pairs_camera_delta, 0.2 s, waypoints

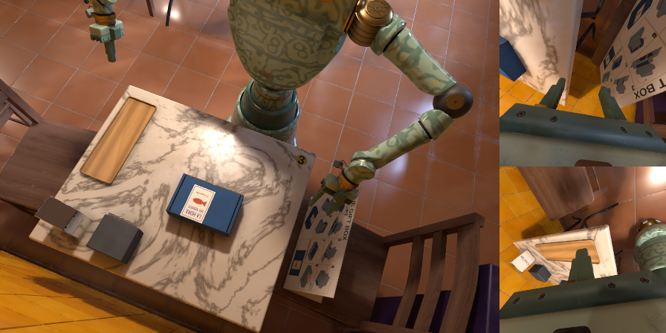R -495 -389 1168, -11 77 63, 39 -55 74, 0. L 242 138 1109, -51 68 54, 86 45 24, 63. Base. Camera 1857, 8 -39 -92

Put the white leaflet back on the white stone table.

R: position x=+0 y=+0 z=+0 | L: position x=+48 y=+20 z=+5 rotation rx=+0.0 ry=-3.0 rz=+1.0 grip=-6 | base forward=+0 left=+0 turn_left=+0.0
